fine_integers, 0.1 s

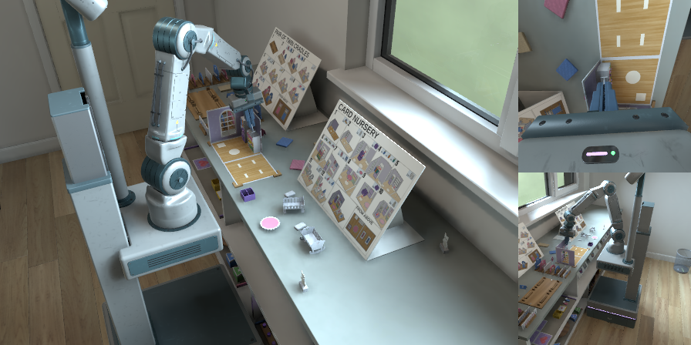R 417 237 841, 14 1 -99, -99 0 -14, 1. Base. Camera -110 -1229 1710, 29 77 -57, 92 -38 -5
41730,23673,84094,-21520,21421,-1428,132,0,0,0

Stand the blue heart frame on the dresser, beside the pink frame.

41881,23654,83823,-21533,21401,-1421,304,-2,5,3
